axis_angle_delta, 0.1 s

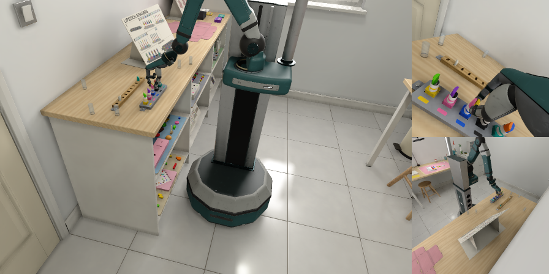R 153 -445 869, 16 -6 -99, -4 -100 6, 2, tips 15 34 125, 16 58 126, 7 44 68. Base. Camera 1305 57 1526, -77 -14 -62, -23 97 6

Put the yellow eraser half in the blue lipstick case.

position: 0.0 0.0 -0.4; gripper: 0.0; thumb: 0.0 0.6 -0.2; index: 0.0 -0.6 -0.2; middle: 0.0 0.0 0.0
base: 0.0 0.0 0.0
